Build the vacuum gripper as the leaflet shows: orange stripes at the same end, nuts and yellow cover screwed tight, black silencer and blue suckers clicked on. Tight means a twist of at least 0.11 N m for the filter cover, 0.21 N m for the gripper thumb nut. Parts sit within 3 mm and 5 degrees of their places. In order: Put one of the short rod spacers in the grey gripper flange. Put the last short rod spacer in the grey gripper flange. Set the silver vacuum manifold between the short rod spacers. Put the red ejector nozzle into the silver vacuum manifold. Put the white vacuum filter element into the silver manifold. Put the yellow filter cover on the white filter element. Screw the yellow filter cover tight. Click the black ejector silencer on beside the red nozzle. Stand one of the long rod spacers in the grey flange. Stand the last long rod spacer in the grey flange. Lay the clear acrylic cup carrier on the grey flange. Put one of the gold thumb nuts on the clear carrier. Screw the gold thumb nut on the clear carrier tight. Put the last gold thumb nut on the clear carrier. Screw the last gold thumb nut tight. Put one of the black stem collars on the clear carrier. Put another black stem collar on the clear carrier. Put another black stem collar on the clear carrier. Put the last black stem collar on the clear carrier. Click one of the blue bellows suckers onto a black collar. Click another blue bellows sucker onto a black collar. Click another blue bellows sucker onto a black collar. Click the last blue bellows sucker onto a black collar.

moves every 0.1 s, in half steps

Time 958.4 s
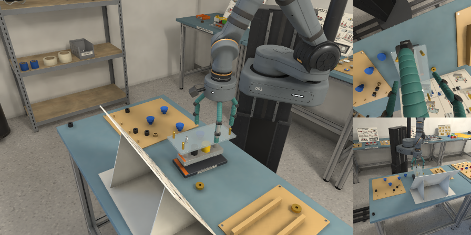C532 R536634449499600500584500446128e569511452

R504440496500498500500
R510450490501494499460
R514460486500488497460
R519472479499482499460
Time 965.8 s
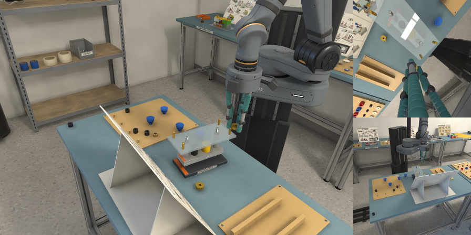C532 R549621438500600499459501591026e586502450

R455476549503470500500
R462488542503474500500
R468504533501478501500
R477516525500482500500
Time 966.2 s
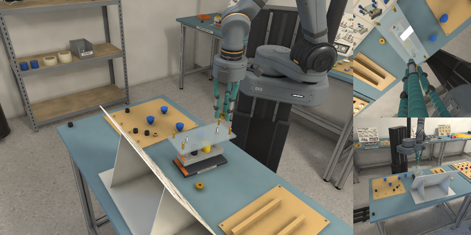C532 R541619448500600500441500581026e582502452

R486530517500484500500
R490538510501484501500
R496534504501490501500
R500524500
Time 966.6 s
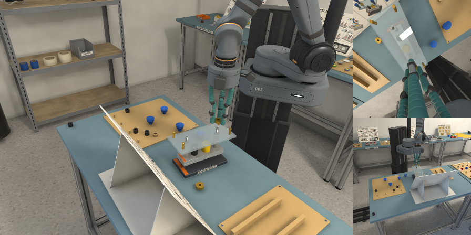C532 R539626450500600500433500574026e574505452

R500512500
hold
hold
hold
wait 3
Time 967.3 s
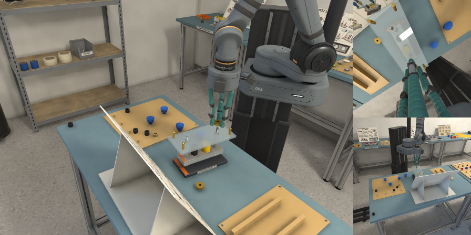C532 R539627450500600500433500574026e573506452

R501508499
R503516500
R500518500
R500516500
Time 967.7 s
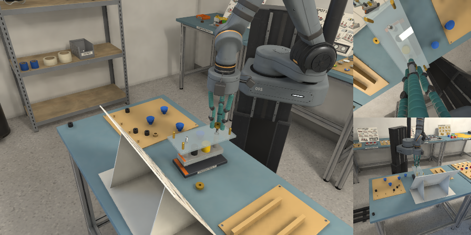C532 R539630450500600500433500574026e571507452

R500518500
R500518500
R500510500
hold
R500502500
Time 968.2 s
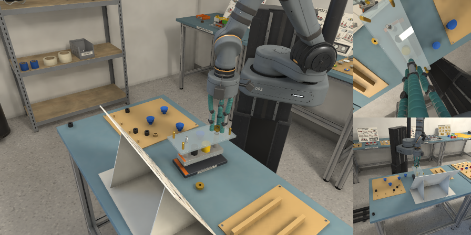C532 R539633450500600500433500574026e569508452

hold
R500502500500506500500
R500502500500544500500
R500502500500586500500
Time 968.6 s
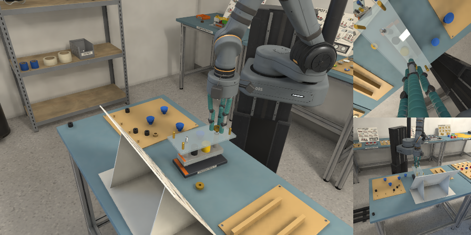C532 R539633450500600500452500587026e569508452

R500502500500604500500
R500502500500608500500
R500502500500610500500
R500502500500610500500
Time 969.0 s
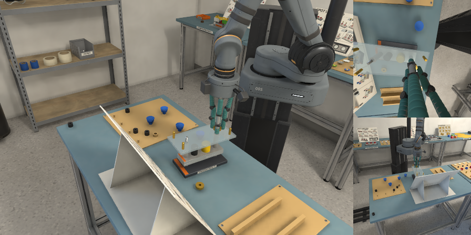C532 R539633450500600500530500595026e568508451

R500502500500608500500
R500502500500608500500e506504503
R500502500500608500500
R500502500499610501500
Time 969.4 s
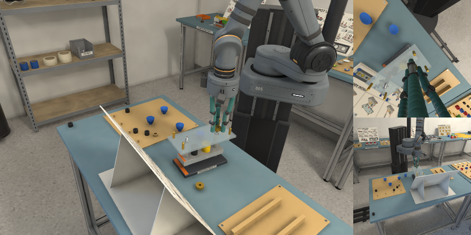C532 R539633450500600500590500544026e568508452

R500502500500610500500
R500502500500608500500
R500502500500608500500
R500502500500608500500
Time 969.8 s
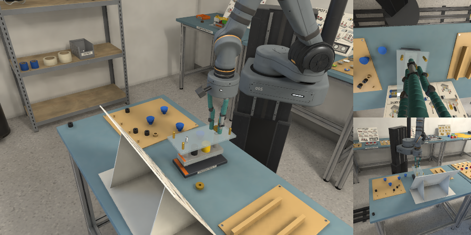C532 R539633450500600500593500464026e567508451

R500502500500608500500
R500502500500608500500
R500502500500608500500
R500502500500600500500
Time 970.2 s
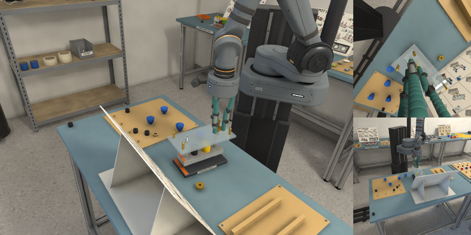C532 R539633450500600500538500408026e567507451

R500502500500562500500
R500502500500522500500
hold
hold
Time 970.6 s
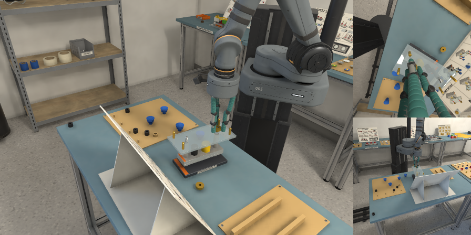C532 R539633450500600500520500402026e566507451

R500502500500496500510
R500502500500486500506
R500500500500446500500
R500498500500406500500
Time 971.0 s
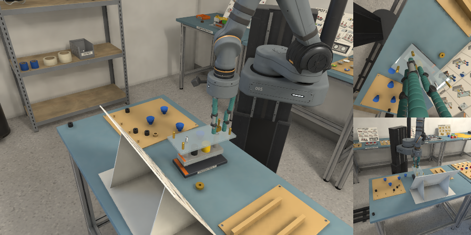C532 R539634450500600500538500408032e566507451

R500498500500388500500
R500500500500384500500e508504503
R500500500500384500500
R501500501500384500500
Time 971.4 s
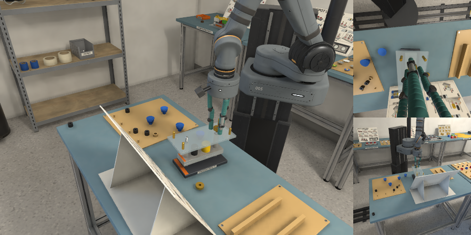C532 R539633450500600500598500479032e567508451

R499500501499384501500
R497500500500384500500
R500500500500384500500
R501500499500384500500
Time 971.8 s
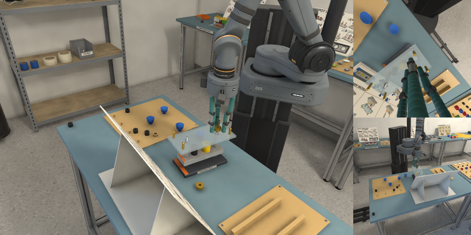C532 R539633450500600500578500562032e567508452

R500500500500384500500
R500500500500384500500e508504503
R500500500500384500500
R501500501500384500500
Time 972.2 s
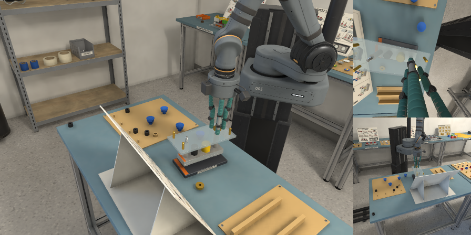C532 R539633450500600500512500599032e569508452

R500500500500384500500
R499500499500384500500
R500500500500384500500
R500500500500386500500
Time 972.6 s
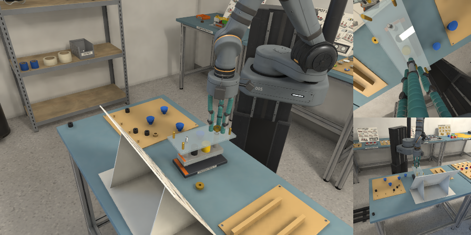C532 R539633450500600500424500565032e569509452

R500500500501386501500
R500500500501384501500
R500500500501384499500e508506503
R500500500501384499500
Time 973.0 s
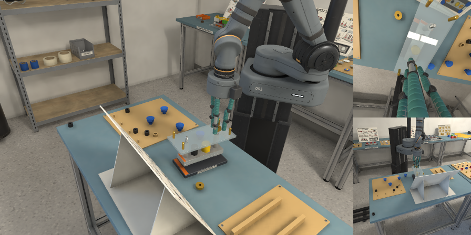C532 R539633450500600500401500483032e570509452

R501500501500384500500
R500500500500384500500
R499500499501384501500
R500500500501392501500
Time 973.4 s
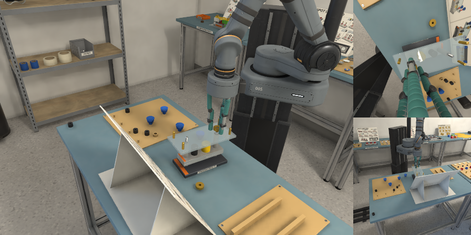C532 R539633450500600500441500419032e571510453

R500500500500434500500
R500500500500484500487
R500500500500546500500
R500500500500594500500
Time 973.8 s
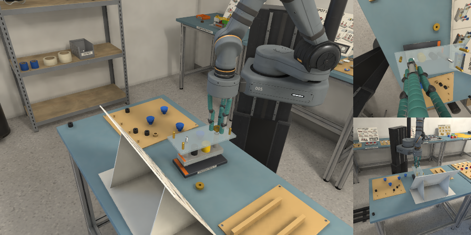C532 R539633450500600500445500416028e571510453

R500500500500614500500
R500500500500616500500
R500500500499616499500
R500500500497618500500
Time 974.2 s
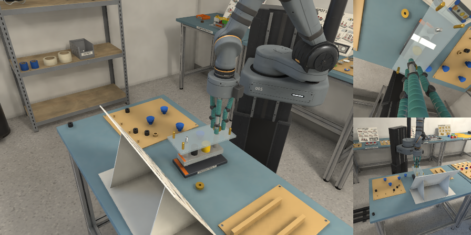C532 R539633450500600500402500478026e569509452

R500500500499618501500
R500500500500616500500e503500500
R500500500499616499504
R500500500499616501500
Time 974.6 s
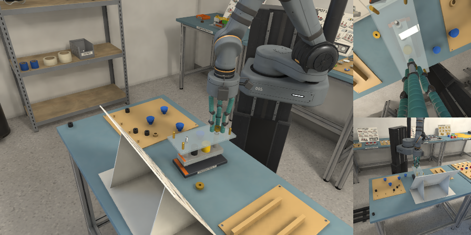C532 R539633450500600500421500562026e569509452

R500500500500616500500
R500500500497618500500
R500500500499618501500
R500500500500616500500
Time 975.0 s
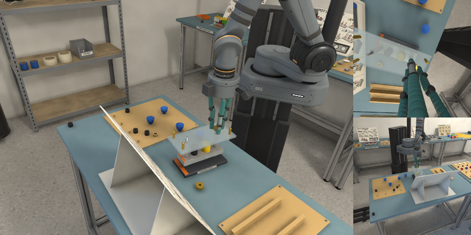C532 R539633450500600500498500600026e568508452

R500500500500616500500
R500500500500616500500
R500500500500616500500
R500500500500616500500
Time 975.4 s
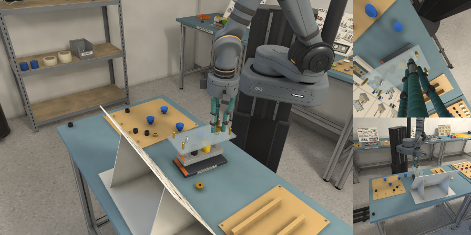C532 R539634450500600500583500556026e567508451

R500500500499616501500
R500500500499616501500
R500500500500618500500e503500500
R500500500500618500500
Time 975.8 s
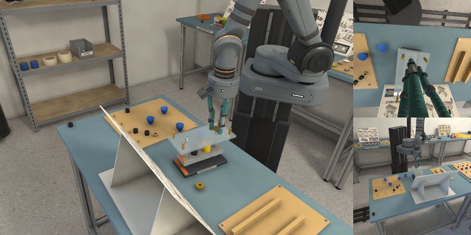C532 R539634450500600500598500482026e567508451

R500500500500616500500
R500500500500616500500
R500500500499616501500
R500500500500608500500
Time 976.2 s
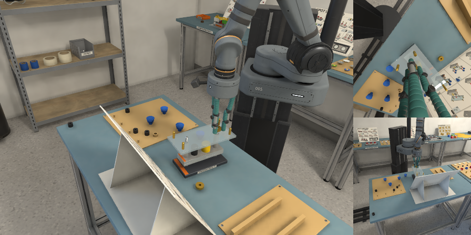C532 R539634450500600500549500413026e567507451

R500500500500568500500
hold
R500500500500504500500
hold
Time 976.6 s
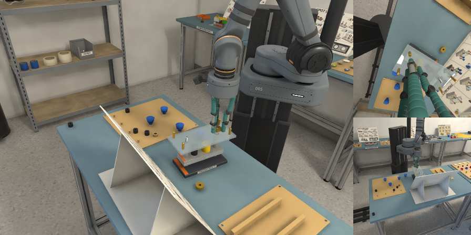C532 R539634450500600501520501402026e566507451

hold
R500500500500496500510
R500500500500486500506
R500500500500446500500
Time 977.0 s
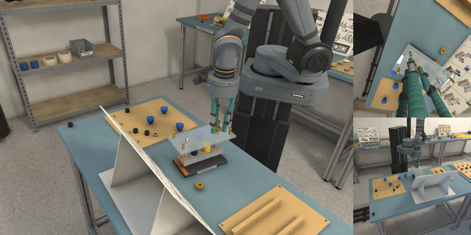C532 R539634450500600501525501403032e566507451

R500500500500406500500
R500500500500388500500e506504503
R500500500500384500500
R500500500500384500500
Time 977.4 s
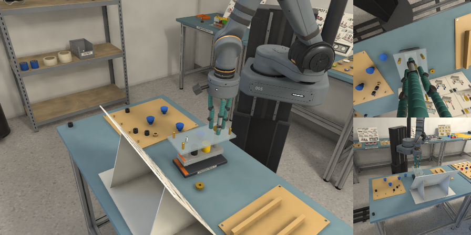C532 R539634450500600500591500459032e567508451

R500500500500384500500
R500500500500384500500
R500500500500384500500
R500500500500384500500
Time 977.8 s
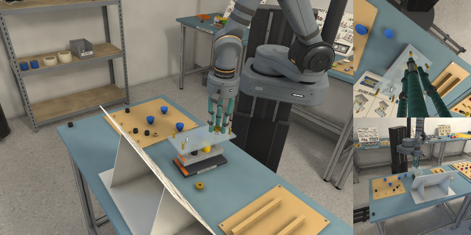C532 R539634450500600500590500544032e567508451

R500500500500384500500e508504503
R500500500500384500500
R500500500500384500500
R500500500500386500500
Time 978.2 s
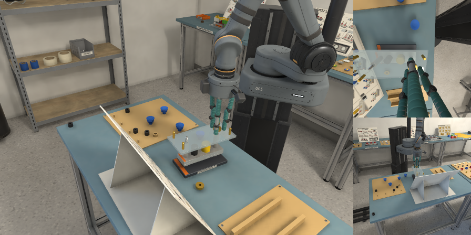C532 R539634450500600500523500597032e568508452

R500500500500386500500
R500500500500384500500
R500500500500384500500
R500500500501384501500
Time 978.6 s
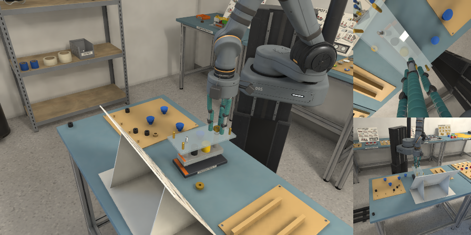C532 R539634450500600500440500580032e568509452

R500500500501384501500
R500500500501384499500e507504502
R500500500501384499500
R500500500500384500500
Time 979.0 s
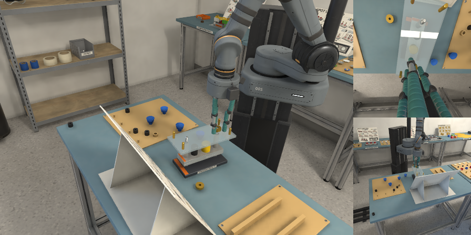C532 R539634450500600500400500505032e569509452

R500500500500384500500
R500500500500384500500
R500500500500384500500
R500500500501384501500
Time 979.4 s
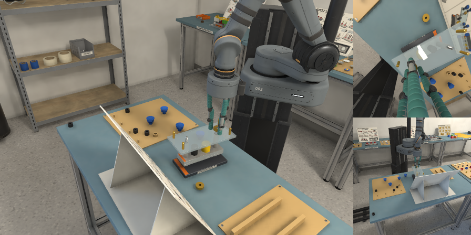C532 R539634450500600500433500426032e570509453

R500500500501392501500
R500500500500434500500
R500500500500486500487
R499500501500546500500e506500503
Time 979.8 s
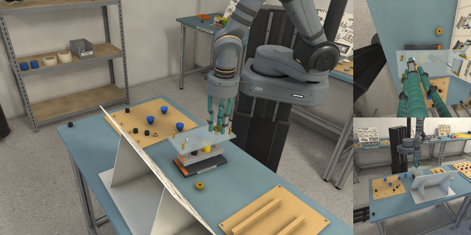C532 R539634450500600500466500406032e570510453

R500500500500592500500
R500500500500614500500
R500500500500618500500
R500500500500616500500
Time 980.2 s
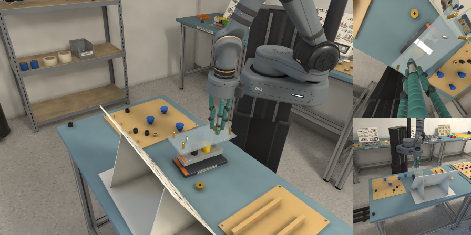C532 R539634450500600500405500468027e570509452

R500500500499616499500
R500500500499616499500
R500500500500616500500
R500500500499616501500
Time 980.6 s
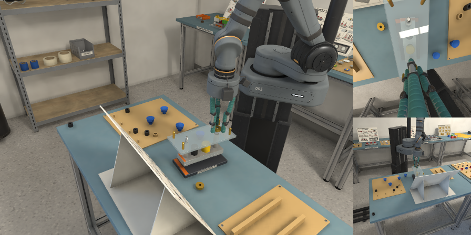C532 R539634450500600501415500552027e569509452

R500500500499618501500
R500500500500618500500
R500500500499616501500
R500500500499616501500e506500503
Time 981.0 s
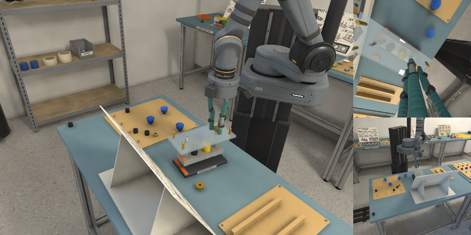C532 R539634450500600500476500597027e568508452

R500500500500616500500
R500500500499616501500
R500500500499616501500
R500500500500616500500
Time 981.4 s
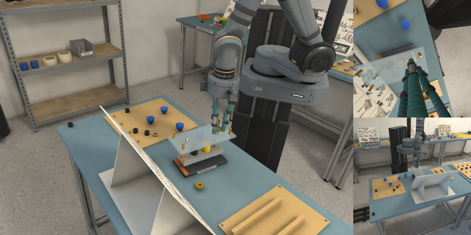C532 R539634450500600500559500580026e568508452

R500500500500616500500
R500500500499616501500
R500500500499616501500
R500500500500616500500
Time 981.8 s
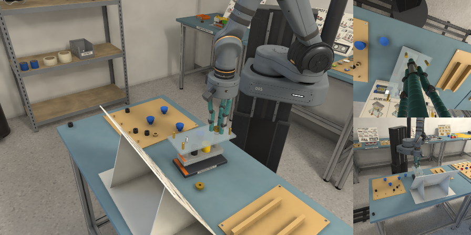C532 R539634450500600500600500495026e567508451

R500500500500616500500
R500500500500616500500
R500500500499616501500
R500500500499616501500
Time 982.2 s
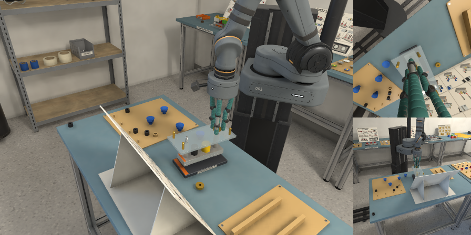C532 R539634450500600500568500427027e566508451

R500500500499608499500
R500500500499568499500
R500500500500524500500
R500500500500504500500
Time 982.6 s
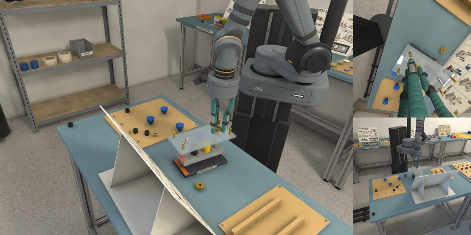C532 R539634450500600500522500402026e566507451

hold
R500500500500500500510
R500500500500496500506
R500500500500486500500e504504502
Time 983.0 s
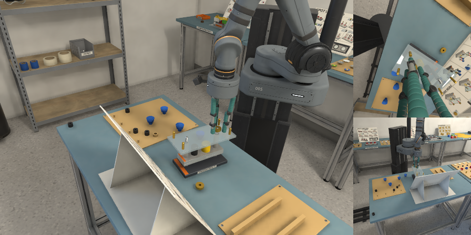C532 R539634450500600500524500403033e566507451

R500500500500446500500
R501500501500406500500
R500500500500388500500
R499500499500384500500
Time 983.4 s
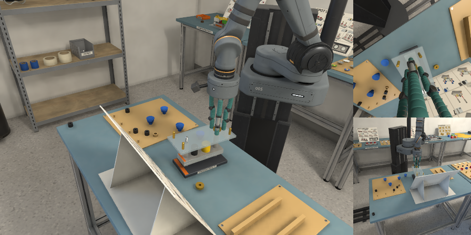C532 R539634450500600500581500441033e566508451

R500500500500384500500
R500500500500384500500e508504503
R500500500500384500500
R501500501500384500500
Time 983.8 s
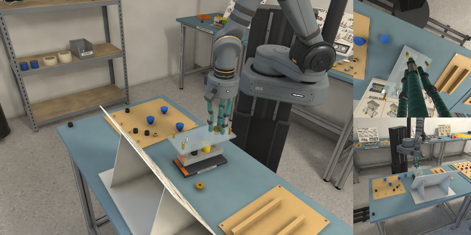C532 R539634450500600500597500525033e567508452

R500500500500384500500
R499500499500384500500
R500500500500384500500
R500500500500384500500
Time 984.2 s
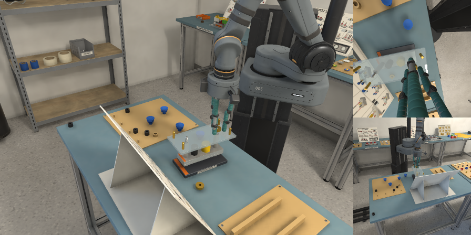C532 R539634450500600500543500590033e567508452

R500500500500384500500
R500500500500384500500e508504503
R500500500500384500500
R501500501500384500500
